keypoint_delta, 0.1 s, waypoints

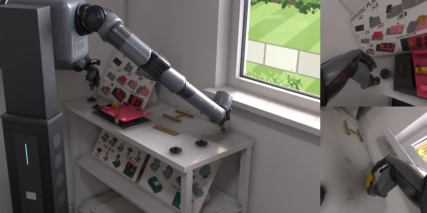R 283 797 1924, 19 97 16, 4 -17 98, 26, tips 15 16 123, 26 74 125, 6 44 64, -13 41 57. L -338 710 2254, 0 100 -1, -22 -1 -97, 28, tips 17 -25 123, 26 -69 124, 6 -70 125, -13 -41 66. Base. Camera 849, 0 34 94, 100 0 0

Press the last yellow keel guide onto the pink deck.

R484449497505496520503500491t504520496i498480495m500501499r500501499 L499499500498500495500500504t499500500i500500500m500500500r500500500 B500500500
